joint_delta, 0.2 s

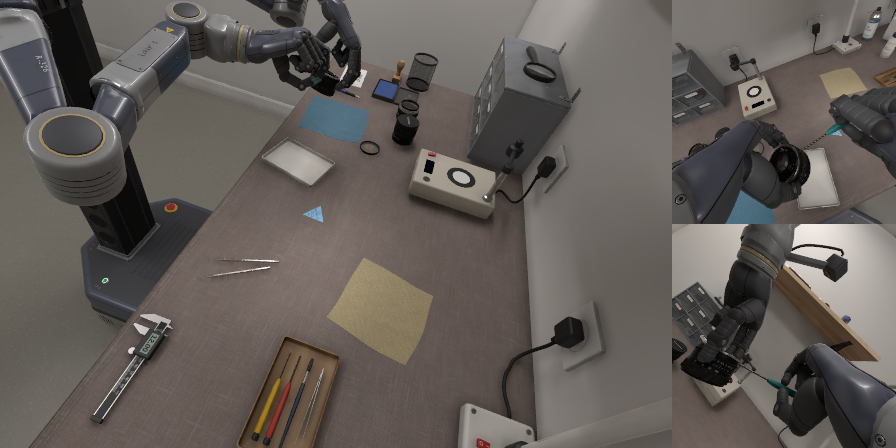R joints 27 73 -92 120 -9 -77 69, 515 11 256, 76 8 -65, 58 35 73, 0, tips 18 35 107, 19 54 108, 7 45 64, -10 43 57, -22 42 52. L joints 35 68 -51 100 63 -101 56, 495 107 219, -23 -36 -91, -97 0 25, 55, tips 15 -13 124, 24 -83 125, 6 -84 125, -10 -43 55, -22 -42 51. Torso joints 536. Camera 685 -605 596, -8 65 -75, 94 30 16

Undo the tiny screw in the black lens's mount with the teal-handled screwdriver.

R541470431499347563550500t500504498i501495497m500500500r500500500l500500500 L500501501500501499500485t504458487i497522496m500521495r500500500l500500500
